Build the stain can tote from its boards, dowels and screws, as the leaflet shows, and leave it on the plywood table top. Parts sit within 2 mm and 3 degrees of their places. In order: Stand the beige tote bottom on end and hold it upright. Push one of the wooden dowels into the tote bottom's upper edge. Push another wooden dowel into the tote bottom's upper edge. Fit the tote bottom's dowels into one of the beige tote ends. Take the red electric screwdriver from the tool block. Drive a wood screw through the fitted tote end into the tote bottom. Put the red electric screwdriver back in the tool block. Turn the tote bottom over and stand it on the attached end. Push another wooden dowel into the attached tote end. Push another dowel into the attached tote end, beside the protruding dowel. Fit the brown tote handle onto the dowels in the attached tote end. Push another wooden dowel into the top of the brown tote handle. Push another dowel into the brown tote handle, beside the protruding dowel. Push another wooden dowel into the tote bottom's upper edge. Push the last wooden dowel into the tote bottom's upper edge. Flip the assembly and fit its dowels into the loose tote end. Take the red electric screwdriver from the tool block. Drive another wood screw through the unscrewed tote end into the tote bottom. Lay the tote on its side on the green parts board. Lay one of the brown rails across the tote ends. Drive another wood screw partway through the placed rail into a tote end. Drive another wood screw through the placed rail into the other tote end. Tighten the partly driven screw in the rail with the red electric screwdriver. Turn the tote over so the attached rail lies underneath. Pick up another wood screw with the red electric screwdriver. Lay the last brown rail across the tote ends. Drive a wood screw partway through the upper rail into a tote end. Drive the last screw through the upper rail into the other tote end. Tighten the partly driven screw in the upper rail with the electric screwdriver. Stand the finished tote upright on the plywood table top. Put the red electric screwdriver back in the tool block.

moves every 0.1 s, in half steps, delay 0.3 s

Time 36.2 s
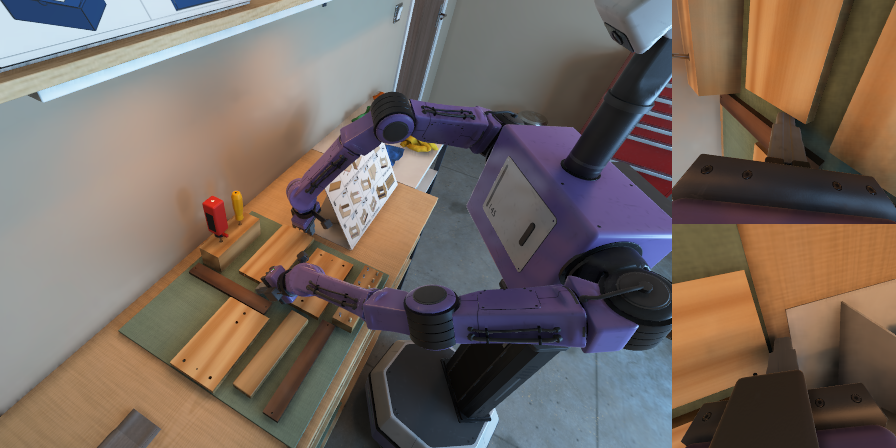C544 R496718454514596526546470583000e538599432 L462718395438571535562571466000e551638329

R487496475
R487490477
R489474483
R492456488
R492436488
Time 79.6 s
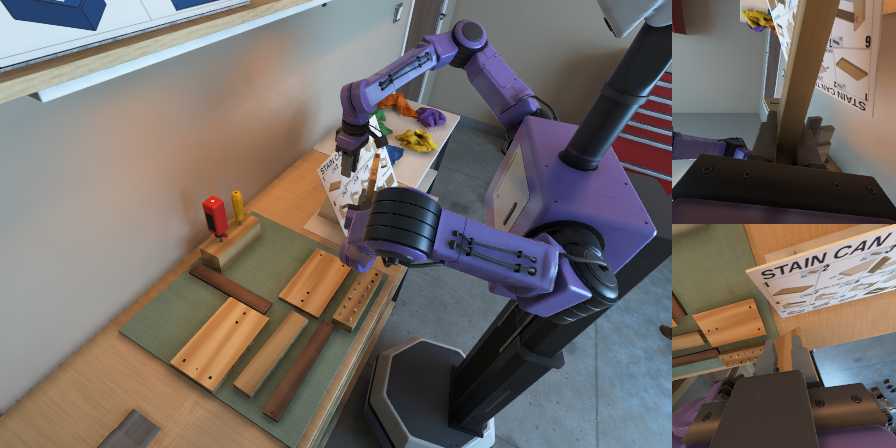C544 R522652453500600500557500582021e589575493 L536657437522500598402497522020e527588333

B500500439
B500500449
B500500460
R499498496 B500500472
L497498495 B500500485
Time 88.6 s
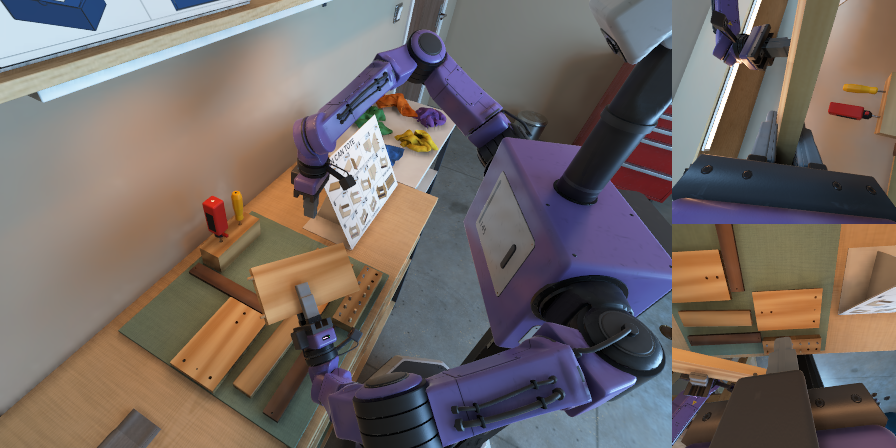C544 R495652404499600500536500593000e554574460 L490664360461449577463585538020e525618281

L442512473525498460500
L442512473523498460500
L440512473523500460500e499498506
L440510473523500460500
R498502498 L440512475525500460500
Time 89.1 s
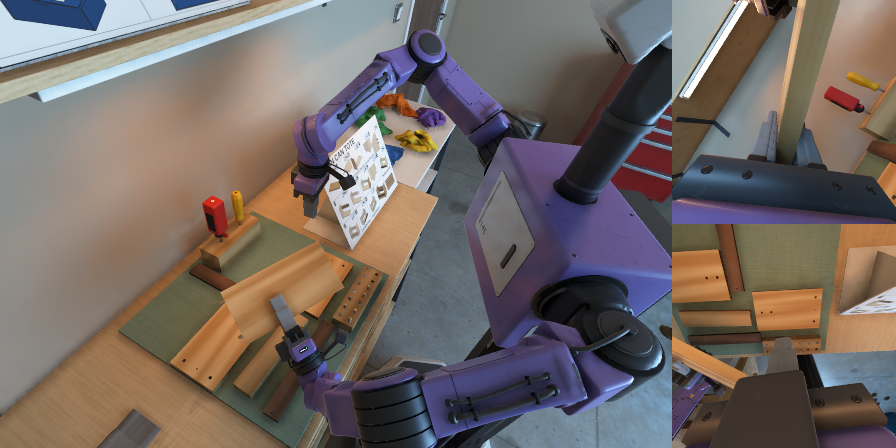C544 R495652404499600500536500593000e554574460 L477667354446450568489584553020e524620284

R485514482500496500500 L440512475523500460500
R467530464500492500500 L440512475523500460500
R449548444500490500500 L438512474523500458500
R437558431500490500500e438546427 L438512474523500458500
R432562426500490500500e439556421 L440512475523500460500
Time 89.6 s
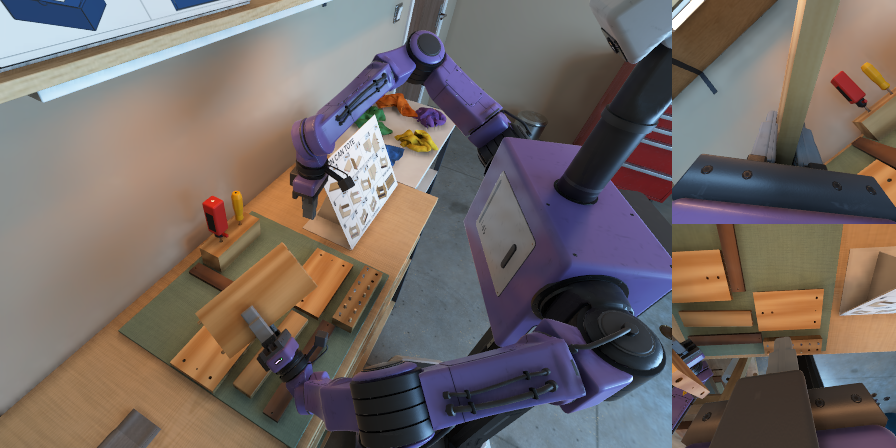C544 R494654403499600500535500594000e553575459 L464670348432457560513573567020e524619286

R432562426500488500500e443564416 L442512475523500460500
R432562426500488502500 L446512476523500460500
R434562428500488502500 L445512478523500460500
R441556434498490502500 L448514476523500460500
R451546444498490502500 L450516477525500460500
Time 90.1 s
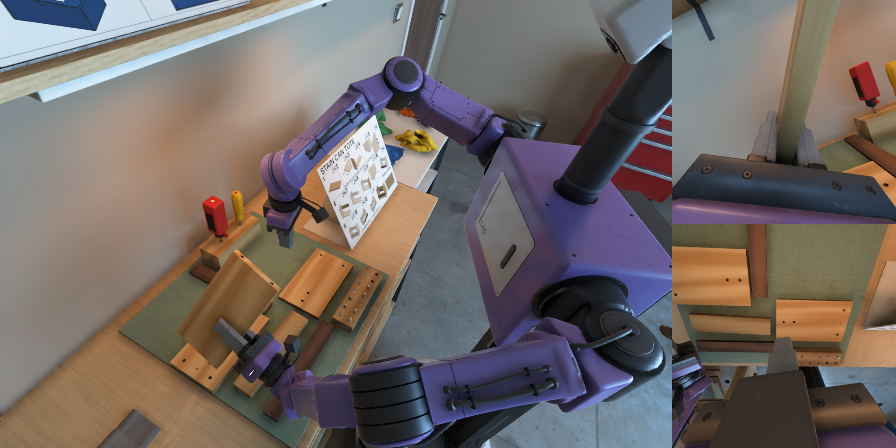C544 R480666389501600501527499596000e541584444 L451673343421470553533552579020e523616287

R467528464 L456520478525500460500
L459522481523500460500
L467528483523500460500
R502500500 L472532486523500462500
L484542490519500469500
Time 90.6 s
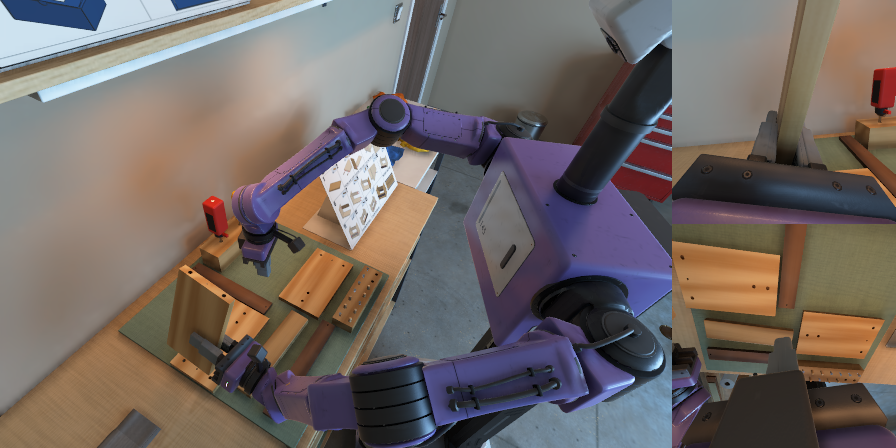C544 R469676377501600500521500598000e534598425 L440678338414486549545524586020e523614286

L491548494512500480500
L498538498
L500518500501500496500
L502502500
hold
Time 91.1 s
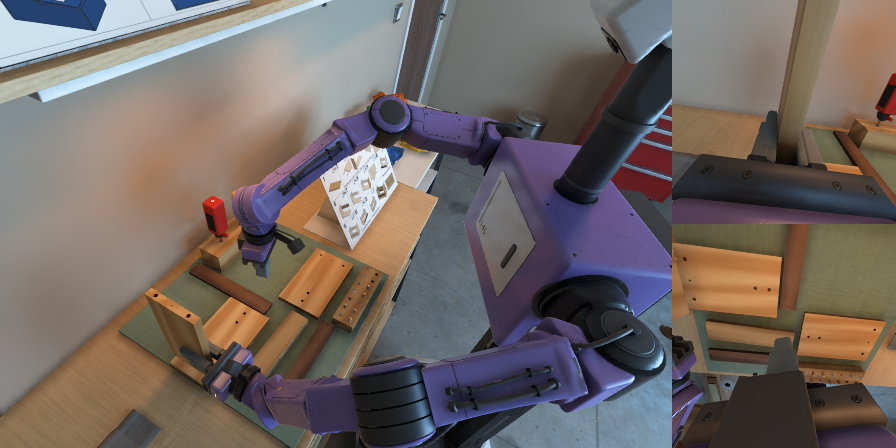C544 R469676376500600500521500598000e534598425 L435686335413499549549501587020e524616286

L502498500
hold
hold
R500498500
hold
L502498500
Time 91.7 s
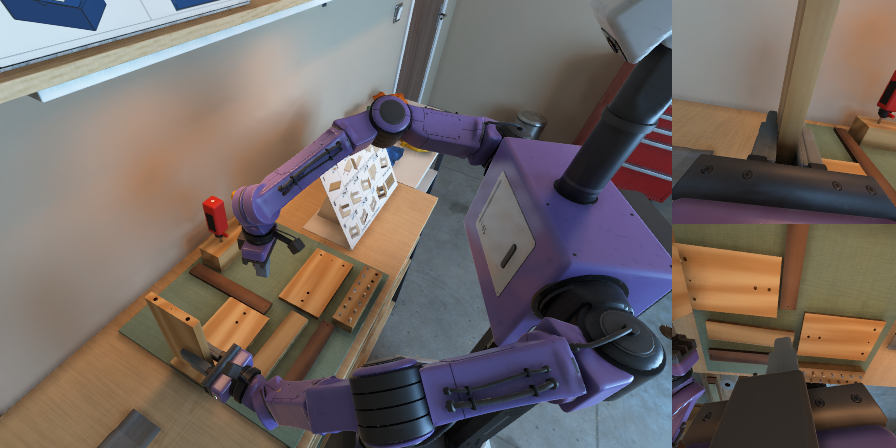C544 R469676376500600500521500598000e534598425 L435688335413500548548501587020e524617286

hold
hold
L500510500502500502500
L498520502
L500524502
L500520502502498500500
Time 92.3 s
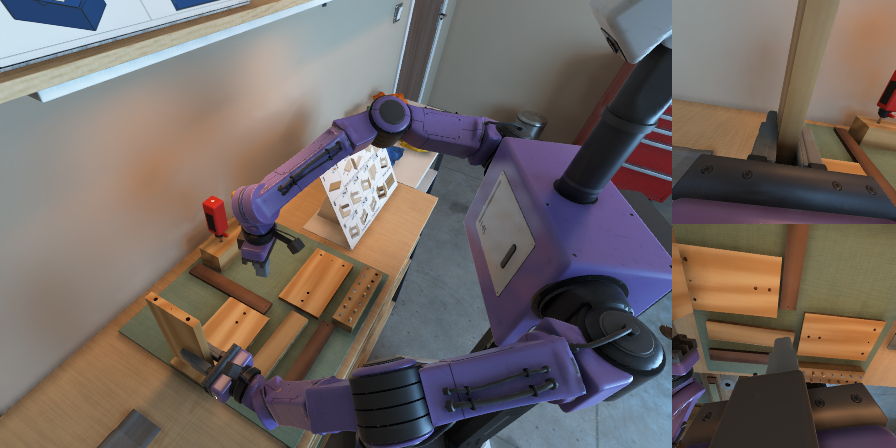C544 R469676376500600500521500598000e534598425 L435688335413500549549501587020e524617286

L500516500
L500514500
L498512500498500498500
R500500500 L498516500
hold
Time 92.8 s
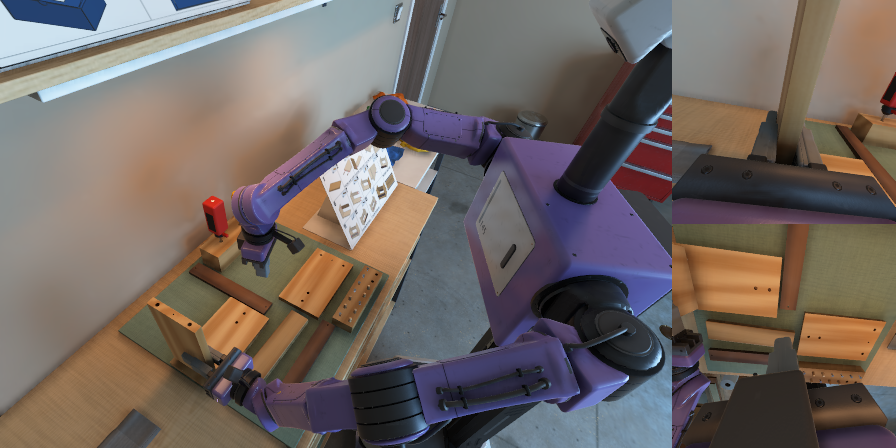C544 R469676376500600500521500598000e534598425 L434692336412499548548500588020e524622288

hold
hold
L498518500
L498524500
L496528499
L494532499497500495500
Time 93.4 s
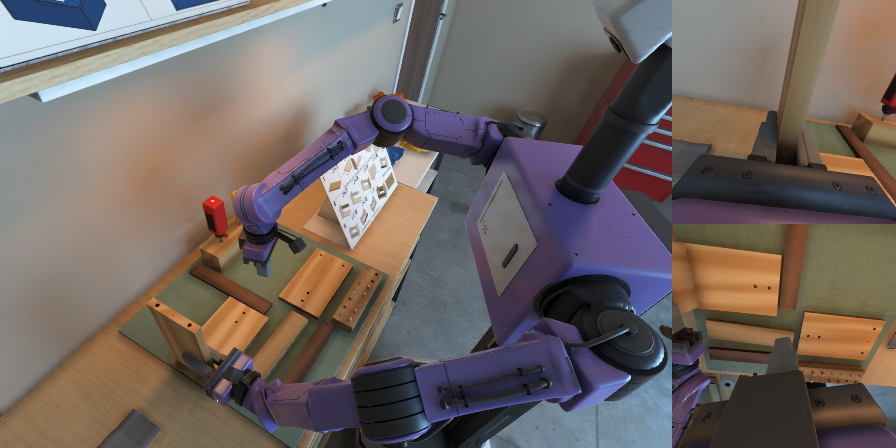C544 R470676376500600500521500598000e534598425 L434692336412499548548500588020e524623289

L492534498
L492536498
L492536498497500495500
hold
hold
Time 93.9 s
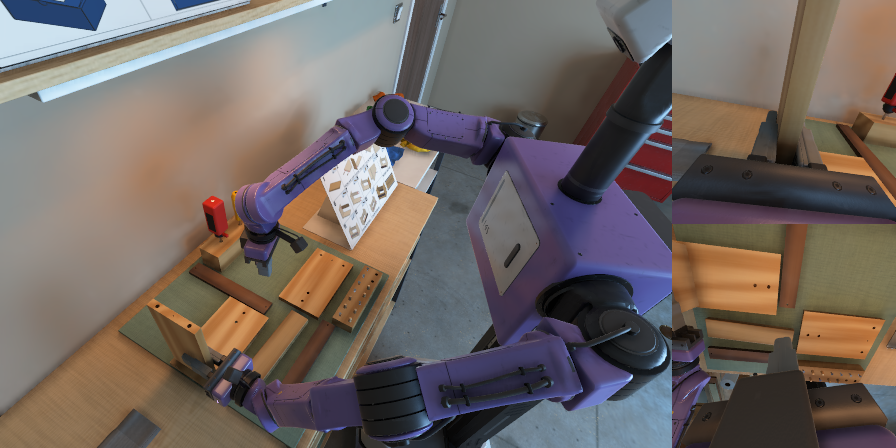C544 R471675377500600500521500598000e534598425 L434693336412499548548500588020e524625290

hold
L497492497498500498500
L500452498500500502500
L500424498502500502500
L502408500
L508434502
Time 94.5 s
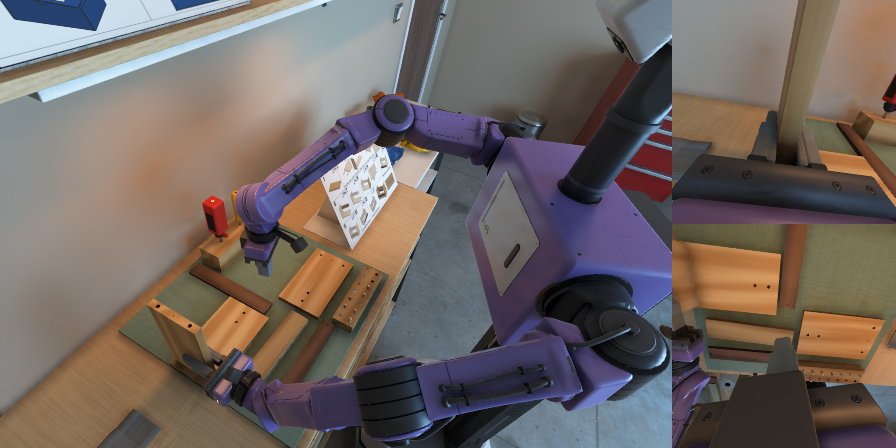C544 R470676377500600500521500598000e534598425 L434694336412500548548500588020e524625290

hold
hold
L496500499
hold
B500500501
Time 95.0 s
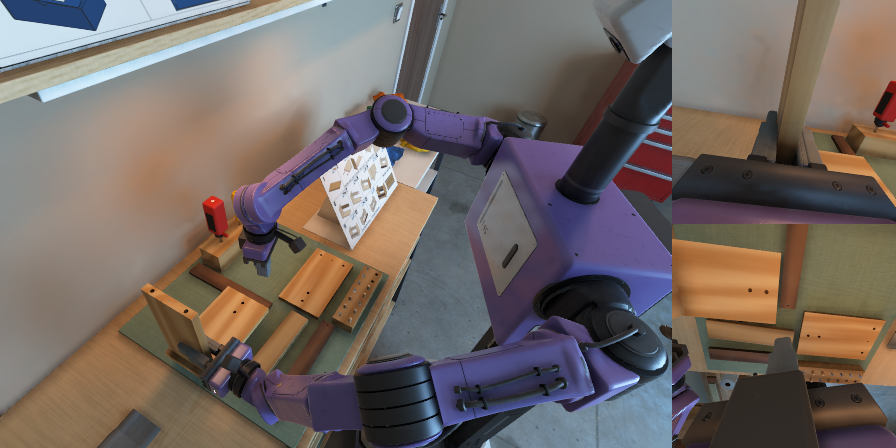C544 R470676376500600500521500598000e534598425 L435681335412499548548501588020e523612285

B500500509
B500500523
R501500496 B500500541
L499500494 B500500556
L502498492 B500500567
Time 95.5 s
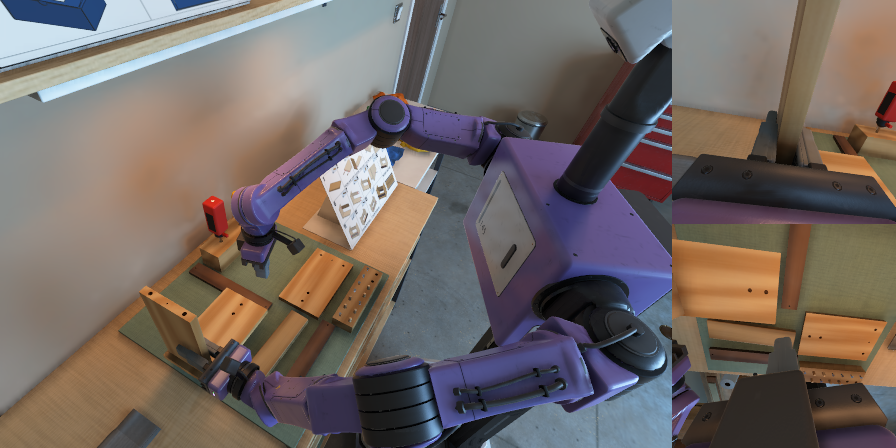C544 R469676375500600500519500598000e533598424 L435681333411499547547501589020e524612284

R503498495 L504496493 B500500572
B500500572
L504496501 B500500568
L502496502502500500500 B500500559
L501498504 B500500546
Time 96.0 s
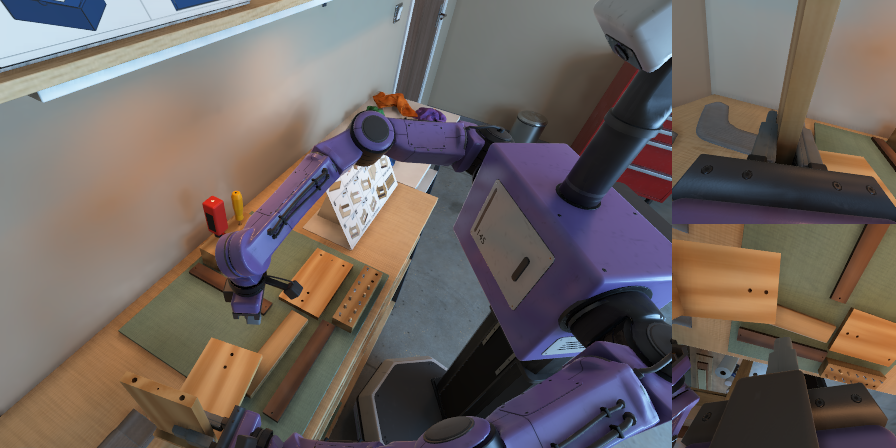C544 R469676341500600500498500600000e522598406 L445681293404499527527500596020e541612267

R499500504 B500500531
L499496506
R498500508 L498496508
hold
hold
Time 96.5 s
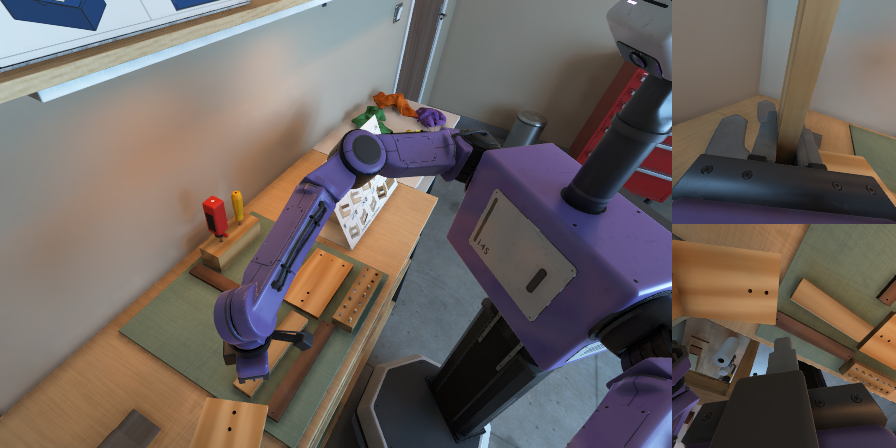C544 R474676316500600500481500598000e515598387 L459681265400500510510500600020e560612254

R502498500
hold
hold
hold
hold
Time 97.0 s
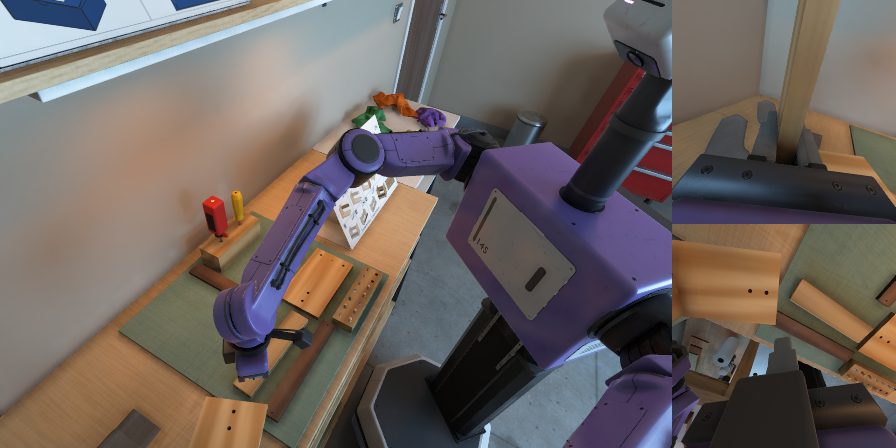C544 R474676317500600500481500598000e515598387 L458681266401500510510500599020e560612254

R490494528499508504540
R480488555501516506540
R466480589502522509540
R462476608502522509533e488462585
R458476620502522509500
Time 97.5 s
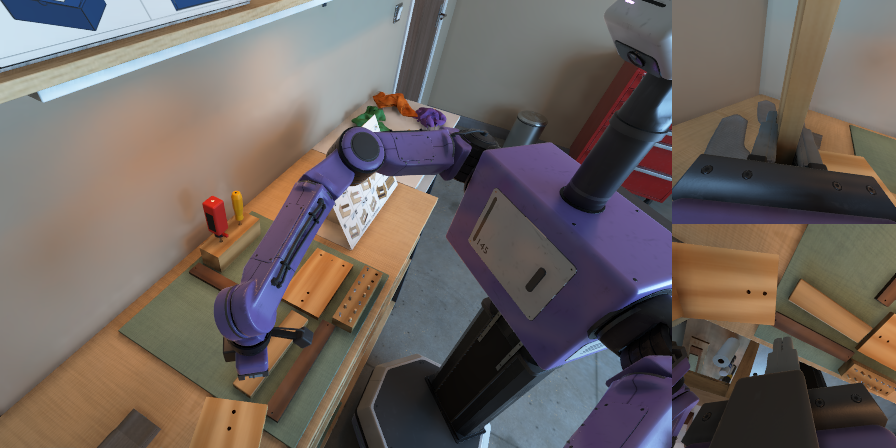C544 R473676319499600500483500599016e515597388 L458681266401500510510500599020e560612254

R458476620501520506500
R456478619501520506500
R456478617501520506500e504478585
R458478620503520507500e506484583
R458480620503520507500e509490580
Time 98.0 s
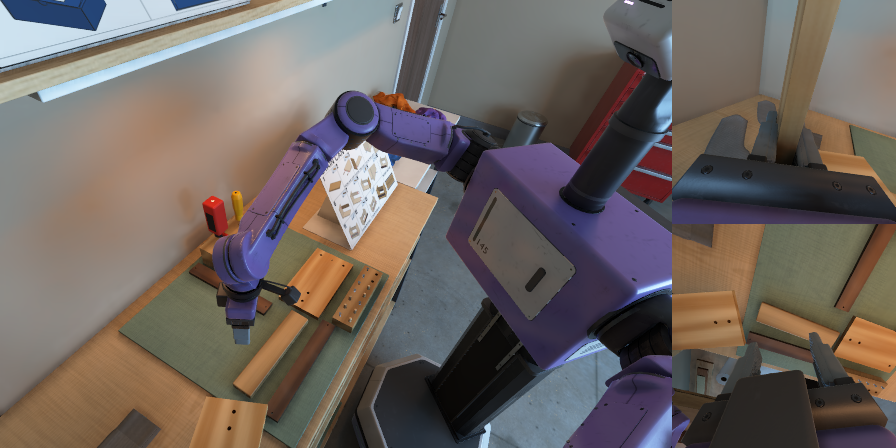C544 R464671343493600501499499600064e513589406 L458681266401500510510500599020e560612254

R457480622503518507500e512490574
R458484620503518507500e517492571
R458482620503518507500e518494567
R458484620503520507500e517498561
R455484621502520509500e518502559
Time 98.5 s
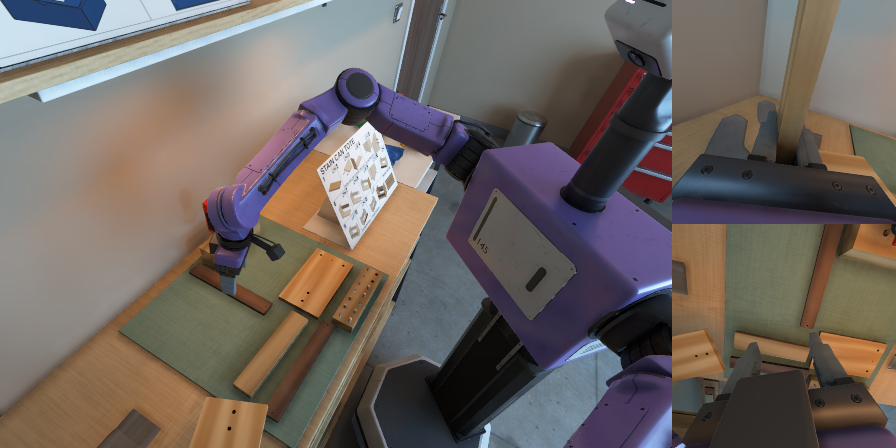C544 R454667369488599503514498599064e514585424 L458681266401500510510500599020e560612254

R457486622502520509500e519504555
R457488622502520509500e518508551
R458490620502520509500e517508545
R458492620502520509500e514512540
R458492618502520509500e513512534
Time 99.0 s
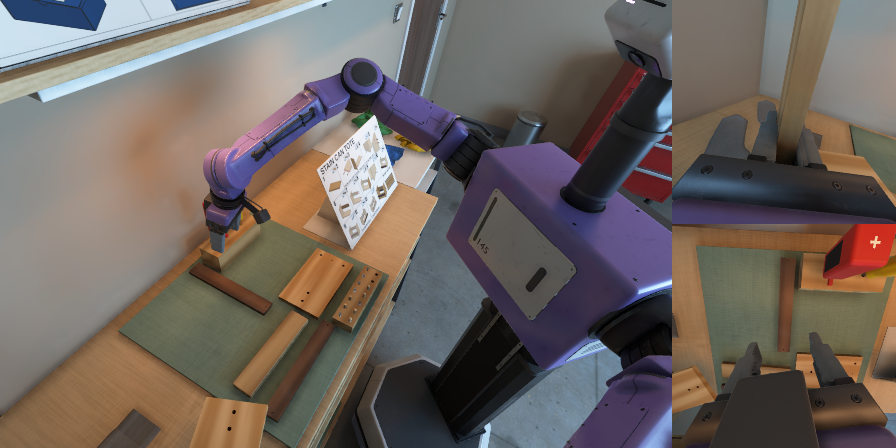C544 R445664395483598507528498596064e518585438 L458681266401500510510500599020e560612254

R461492604502522509500e509512524
R469494587502522509500
R482498555
hold
hold
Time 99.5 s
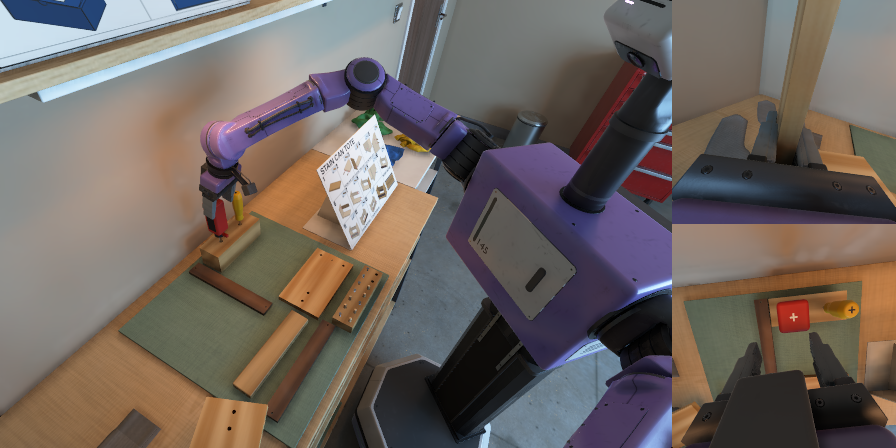C544 R435662419479597511543500590064e521587446 L458681266401500510510500599020e560612254

hold
hold
R500498500
R496510501
R489532502
R483554502
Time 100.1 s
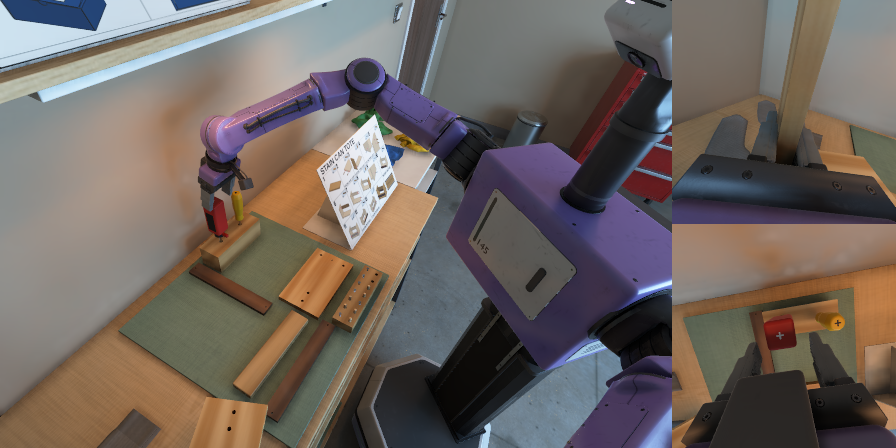C544 R434662424477597512547500588064e522588448 L458681266401500510510500599020e560612254

R482568506
R482570508
R486570509
R488554508
R495532505
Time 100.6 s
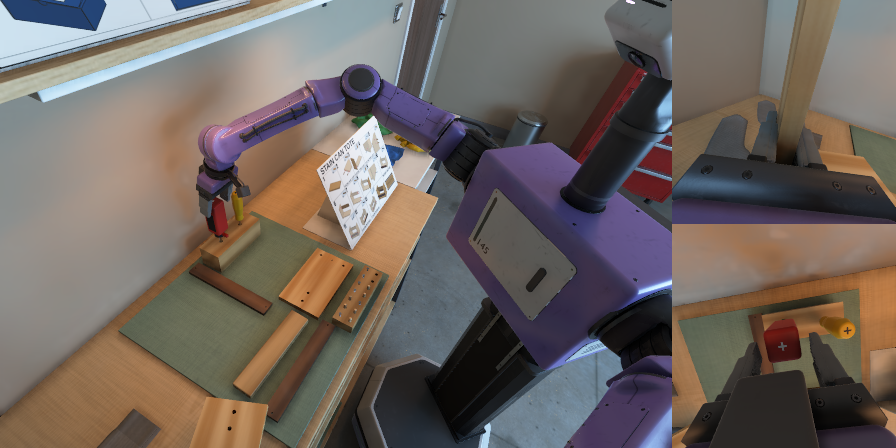C544 R431670425478597512547500588064e519591445 L458681266401500510510500599020e560612254

hold
hold
hold
hold
hold
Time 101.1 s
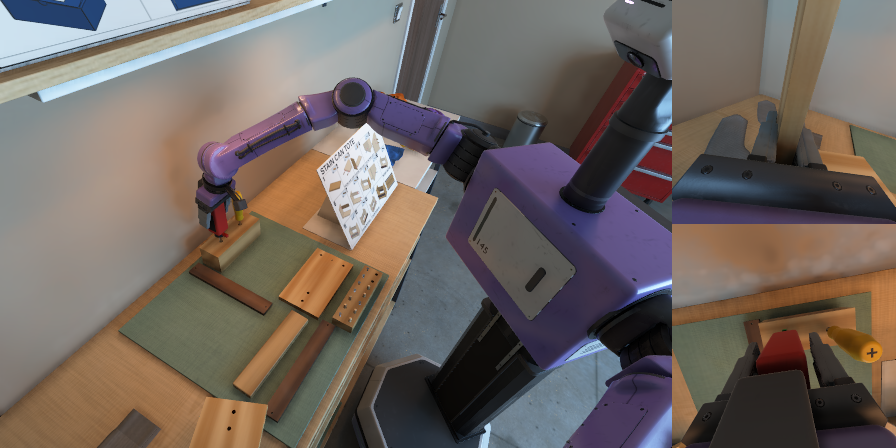C544 R428680426478597512547500588064e516597441 L458681266401500510510500599020e560612254

hold
R502498502
hold
hold
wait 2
R502500500500500500460
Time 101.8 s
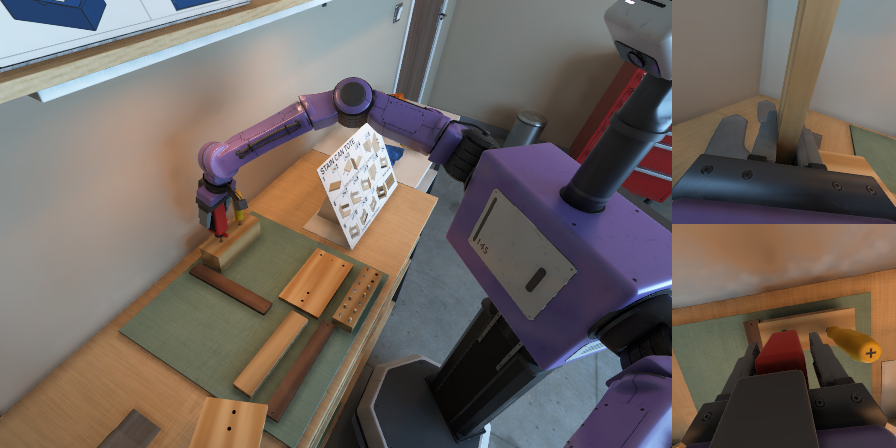C544 R429680426477597512547500588064e516597442 L458681266401500510510500599020e560612254

R502498500500500500460
R502498500500500500460e499506504
R502498500500500500490
R502498500500500500490
R502498500500500500490
hold
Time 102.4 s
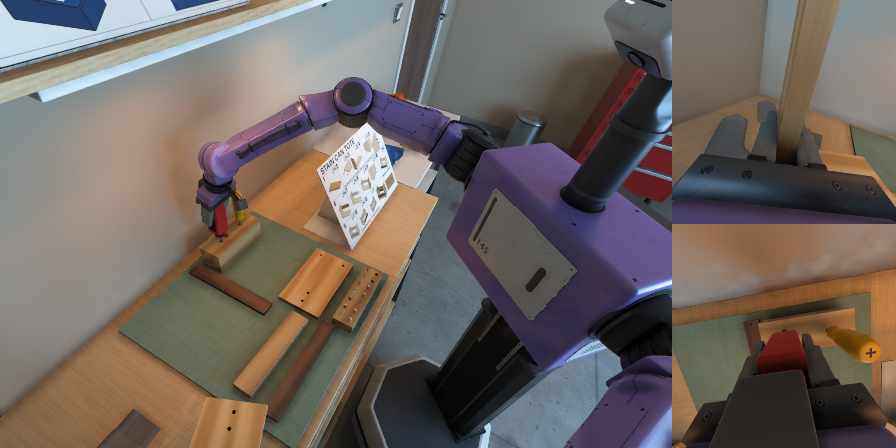C544 R429680426477597512547500588046e516597442 L458681266401500510510500599020e560612254

hold
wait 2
R502470500
R502440500
R502414500
R502406500
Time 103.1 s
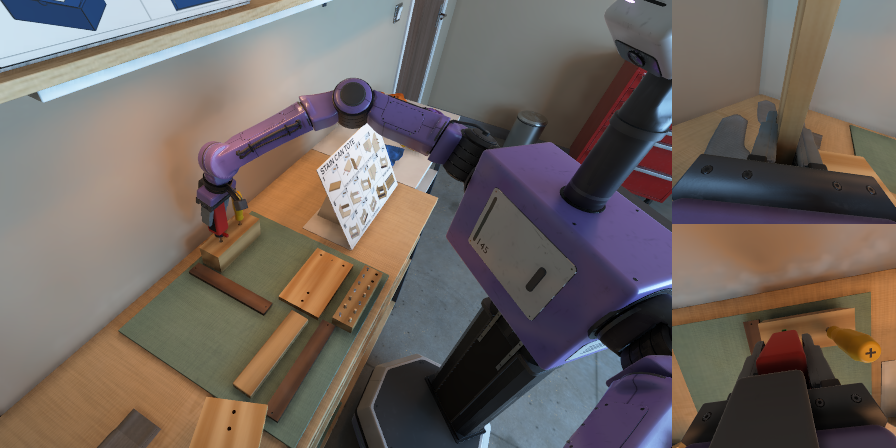C544 R429680426477597512547500588046e517597442 L458681266401500510510500599020e560612254

R502406500
R502412500e512474509
R502440500e508486508
Re505494505
R502490500
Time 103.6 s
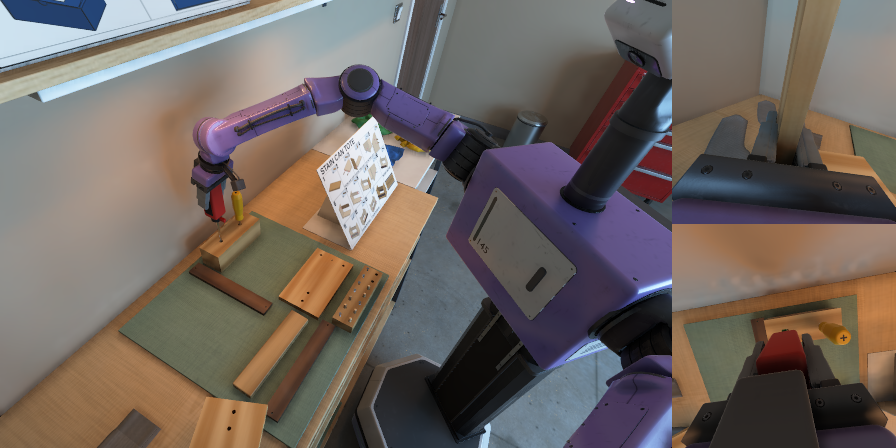C544 R428663426477597512547500588046e519590444 L458681266401500510510500599020e560612254

hold
hold
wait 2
R504496499
hold
hold
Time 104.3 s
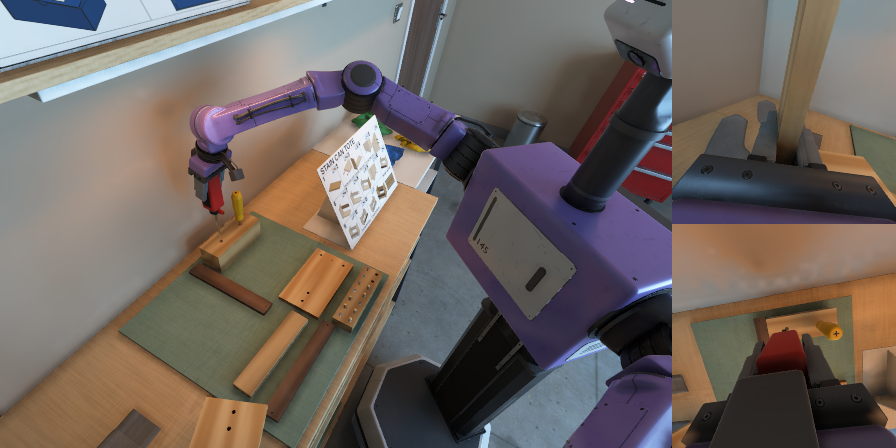C544 R428658426477597512547500588046e520588445 L458681266401500510510500599020e560612254

hold
R502490470 L502472500
R501482437 L502446500
R503474402 L502426500
R504470386 L502430498
R504468378e481488435 L502450498
R502468378
R500472377
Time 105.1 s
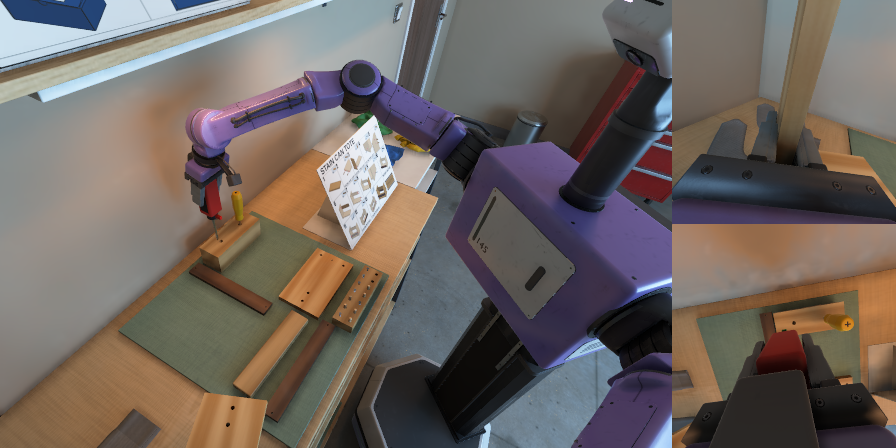C544 R428656418478597512547500588046e518587440 L458675266401500510510500599020e561606252

R500472379
R502470378
R504470380
R503472390
R502476408e496522425
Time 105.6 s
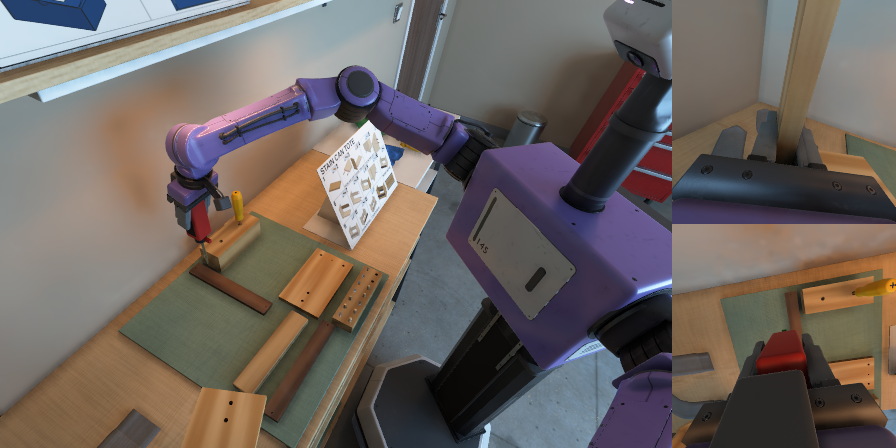C544 R429650391478597513547499588046e514584424 L458669266401500510510500599020e562601251

R503484441e498516453 L502496500
R502492474
hold
hold
hold
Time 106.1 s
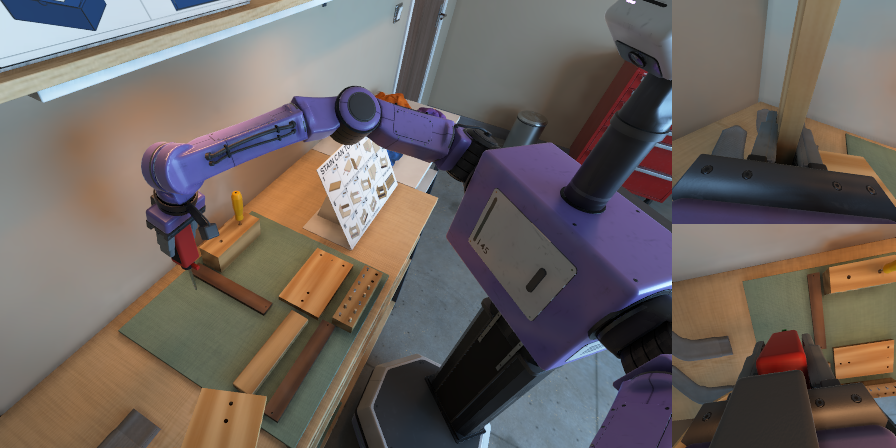C544 R429645369478597513547499588046e513587406 L458669266401500510510500599020e562601251

hold
hold
hold
L504494501
hold
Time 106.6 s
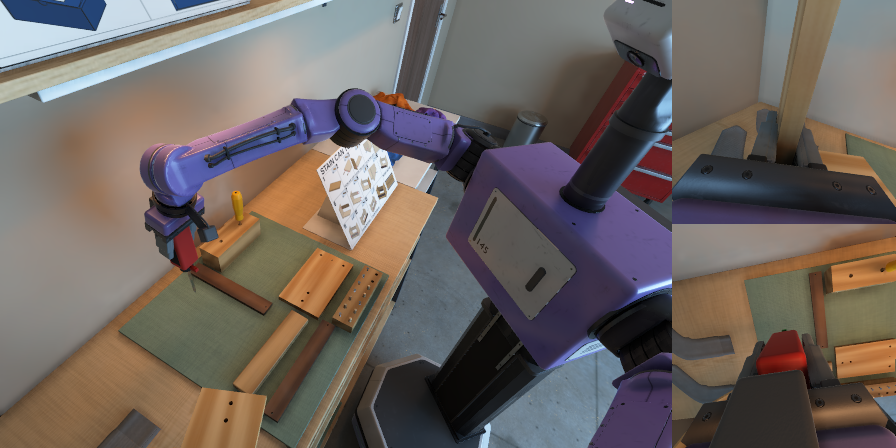C544 R429645368477597512547500588046e513587405 L458669266401500510510500599020e562602251

hold
hold
B500500499
B499500493
B498500481
R503496505 L501496504 B497500466
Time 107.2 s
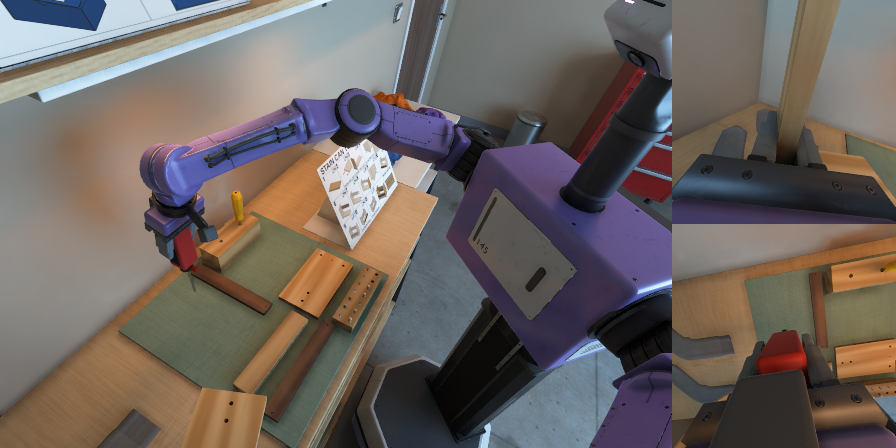C544 R429645368477597512547500588046e513587405 L458668266401500510510500599020e563601251

B496500452
R502496509 L500494508 B495500441
R503496507 L501494506 B494500432
R505496505 L501494504 B494500426
B493501422
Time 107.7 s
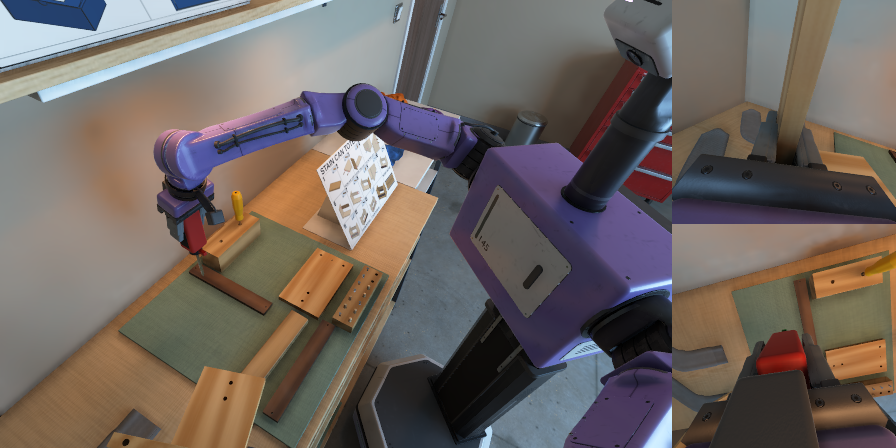C544 R431645384479597515554499584046e518587414 L452669280402500518518500598020e555601256

B493501420
L504496501 B493501422
B494501427
B494500434
B495500444
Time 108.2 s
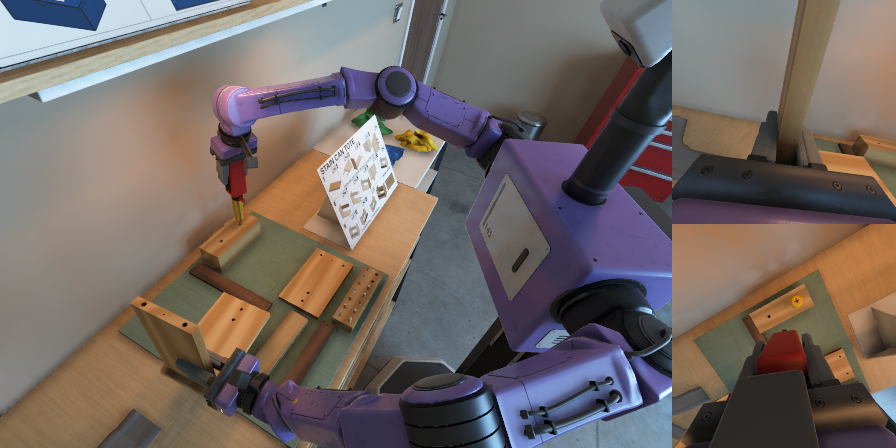C544 R447645433483597519574500567046e539587439 L440669327410500543543500590020e533601277

R501494494 B496500455
L501496494 B497500468
R499496494 L501498494 B499500482
L502498492
R497496493 L500498492
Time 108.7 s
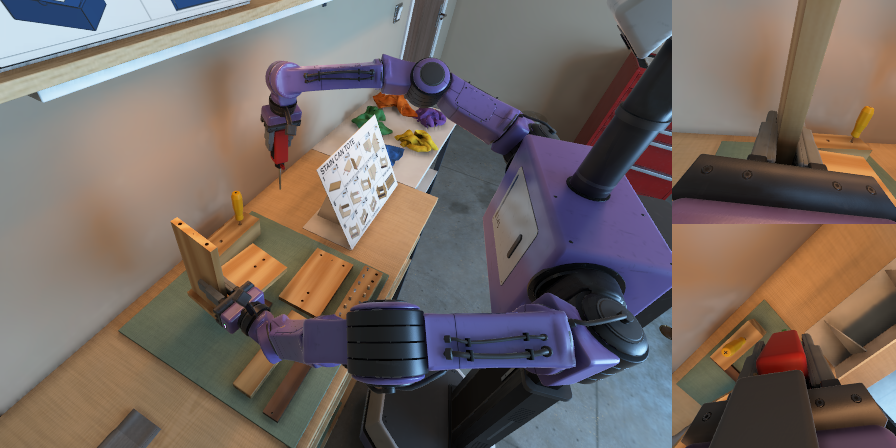C544 R471645470488597522587500549046e562587455 L440668368422500562562500578020e520601298

hold
hold
hold
hold
hold
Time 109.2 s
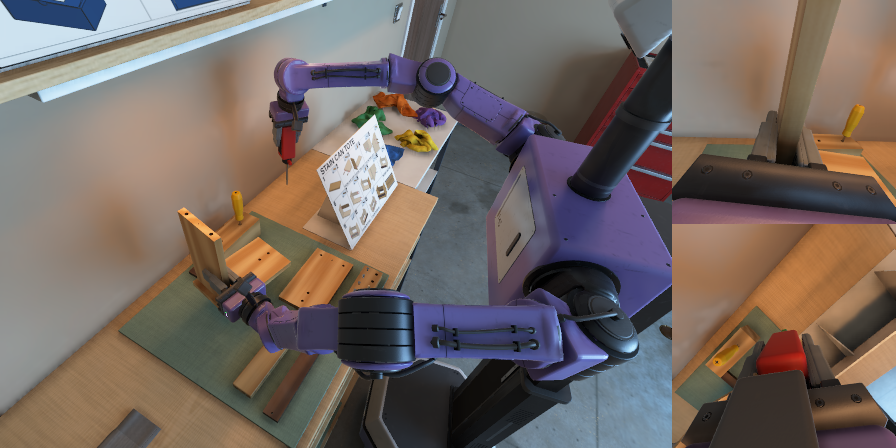C544 R474645474489597523589500546046e564587456 L440669372424500565565500576020e518601301

hold
hold
R517496471500490500500 L510490502497504512500
R533496442500480500500 L519482506495510523500
R556498412500472500500 L530474513490514535500
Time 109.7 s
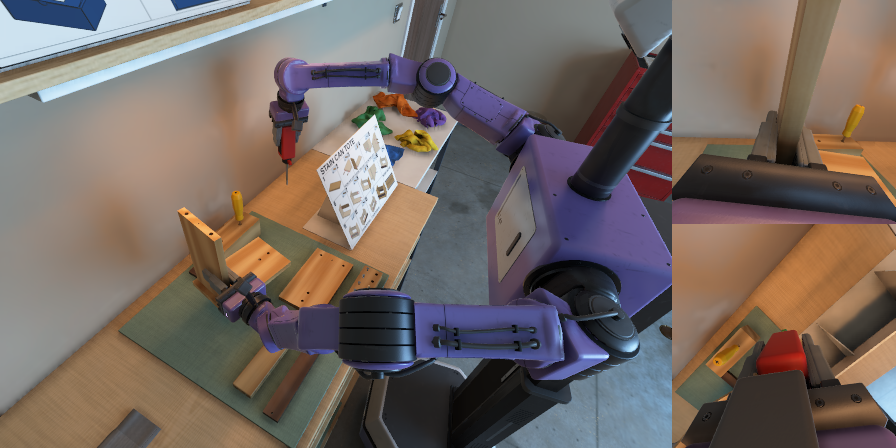C544 R474645474488597523589500546046e564587456 L440669372424500565565500576020e518601301

R573500397500470500500e557440539 L538470514488514538500
R586506394500470500500e559446537 L542468515487510542500
R592510395498470500500e556456535 L544468516487508542500
R597516402498470498500e551462529 L543468518486508544500
R600520407498470498500e547470527 L543470518484506544500
